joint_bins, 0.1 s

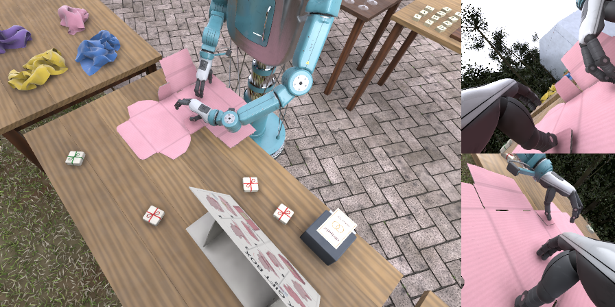R joints 4 12 -42 112 -3 -72 20, 347 -42 801, -6 -3 -100, 91 42 -7, 83, tips 16 -2 125, 21 96 125, 4 96 126. L joints 32 19 -42 56 135 -44 -112, 519 49 831, 30 -64 -71, -30 64 -71, 60, tips 16 -10 124, 21 -85 126, 4 -85 126. Torso joints 365. Base. Camera 900 717 1669, -39 -39 -83, -75 65 4

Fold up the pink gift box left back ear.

128 128 128 128 128 128 128 220 128 128 128 128 128 128 128 128 128 128 130 128 131 128 129 130 164 128 128 128 128 128 128 128 128 128 128 128 128 128
